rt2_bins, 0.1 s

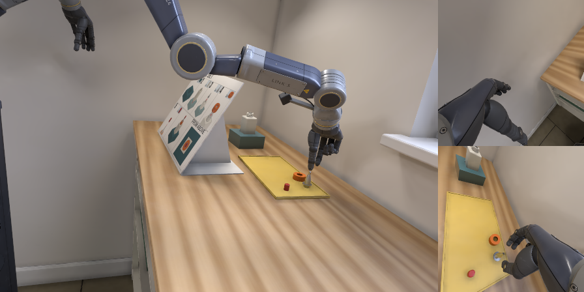R 407 -624 921, 0 0 -100, 100 -4 0, 33, tips 15 23 124, 24 71 125, 6 71 125, -10 40 66, -21 39 59. L 387 198 1131, 0 0 -100, -91 -42 0, 96, tips 15 12 123, 21 -106 124, 4 -106 125, -13 -107 122, -28 -104 102. Base. Camera -421 -699 1184, 88 38 -30, 43 -90 12

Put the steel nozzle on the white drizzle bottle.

0 128 128 127 128 128 128 167 128 128 128 128 128 128 128 128 128 128 128 128 128 128 128 128 128 128 128 128 128 0 128 128 128 128 128 128 128 128 128 128 128 128 128 128 128 128 128 128
